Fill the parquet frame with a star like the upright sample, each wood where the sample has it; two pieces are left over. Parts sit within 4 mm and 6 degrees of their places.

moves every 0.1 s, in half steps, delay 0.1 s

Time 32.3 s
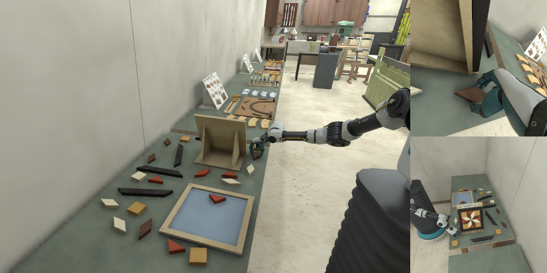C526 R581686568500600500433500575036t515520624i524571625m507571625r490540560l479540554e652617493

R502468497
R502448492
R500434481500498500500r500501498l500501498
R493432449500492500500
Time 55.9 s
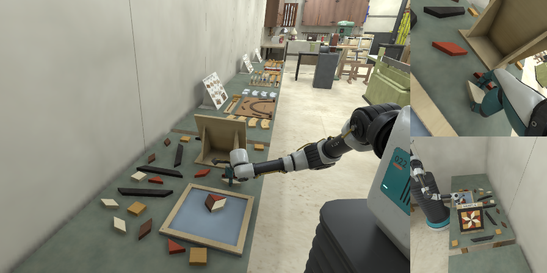C526 R534686499500600500495500600036t515522624i523573626m506573625r490540564l479540557e613621451

Rr500500497l500500498
hold
R499490497r500500497l500501498
R499478497
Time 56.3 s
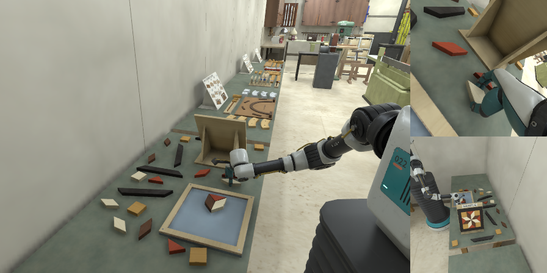C526 R534686499500600500495500600036t515521624i523572625m506572625r491540560l479540554e613621451

R498462496
R495446492500502500500i500492499r499501499l500501498
R482440475500506500500
R461442452500512500500
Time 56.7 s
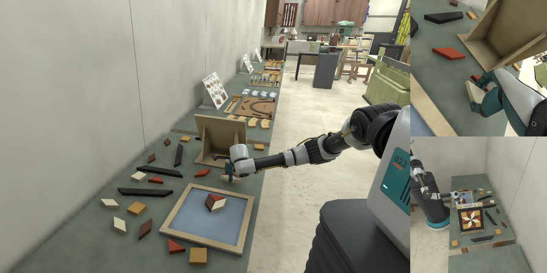C526 R534680498500600500495500600036t515521624i524572625m506572625r490540558l478541552e614617455

R444456430501516498500r500501499
R432470418501518498500
R430486414498518499500
R430496414500518500500r500502499
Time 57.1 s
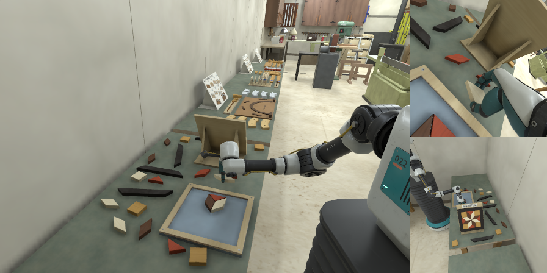C526 R525671487500600501505500600036t515521624i524572626m506572625r490541556l478542551e604625446

R431502413500520500500
R431504413500520500500
R433506416500518500500
R434510415500518500500
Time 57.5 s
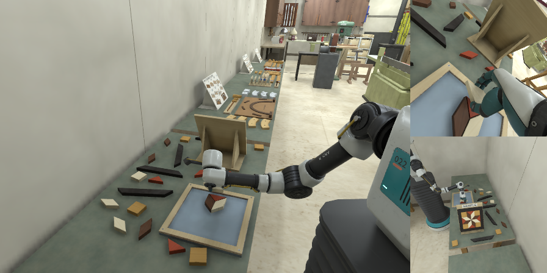C526 R511671470500600500518500598036t515521624i524572626m506572625r490543556l478542551e585633426

R441512423500516500500
R451510437500514500500
R469506458502510501500
R484502479
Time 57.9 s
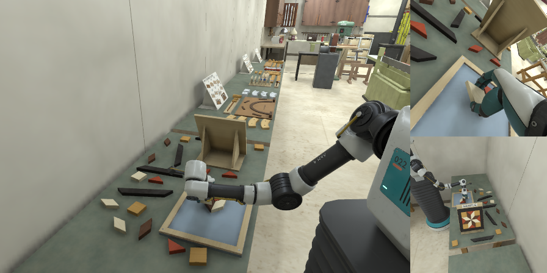C526 R498674454501600500530500595036t515521624i524572626m506572625r490543556l478542551e570631410

R497498494
hold
hold
hold
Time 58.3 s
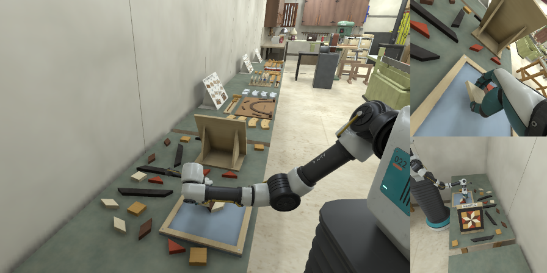C526 R497675453500600500531500595036t515521624i524572626m506572625r490543556l478542551e567630408

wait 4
R504496500
hold
hold
hold
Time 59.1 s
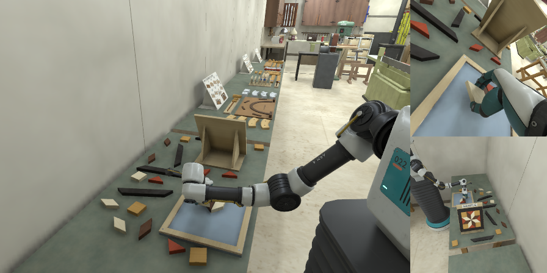C526 R497675453500600500531500595036t515521624i524572626m506572625r490543556l478542551e568631408

R505506496500502500500
R508516495
R508526495
R504526498
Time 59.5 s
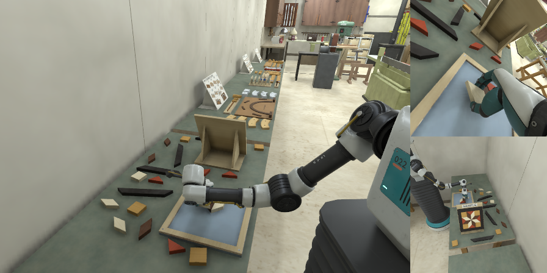C526 R498677452500600500532500595036t515521624i524572626m506572625r490543556l478542551e568631408

R504524500
R506516501
R507510500
R507504500
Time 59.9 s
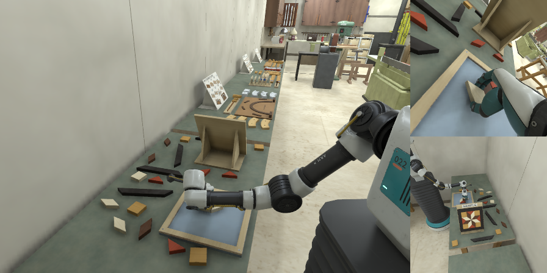C526 R498682453500600500532500595036t515521624i524572626m506572625r490543556l478542551e568631407

hold
R503496499
hold
hold
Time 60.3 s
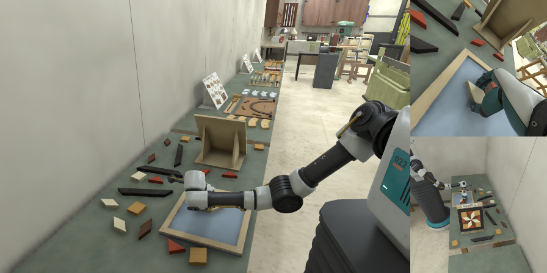C526 R499683453500600500532500595036t515521624i524572626m506572625r490543556l478542551e569632407

Rt500507499i499496499m500496499
Rt500499500i500499500m500499500
Rt500498500i500502500m500502500
Rt500497500i500505500m500505500
Rt500491500i500512500m500511500r500499502l500499501
